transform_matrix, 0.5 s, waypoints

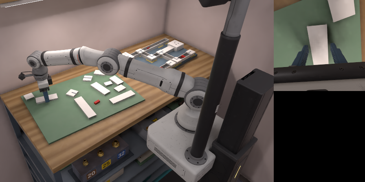R 688 424 909, -1 -1 -100, 95 -30 -1, 54. Base. Camera -367 762 1744, 58 -54 -61, -66 -75 4
matrix: 0.303 0.953 -0.009 0.688 0.953 -0.303 -0.005 0.424 -0.008 -0.007 -1.000 0.909; gripper: 0.054
base: 0.000 0.000 0.000

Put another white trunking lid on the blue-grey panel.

matrix: 0.303 0.953 -0.007 0.689 0.953 -0.303 -0.004 0.424 -0.006 -0.006 -1.000 0.903
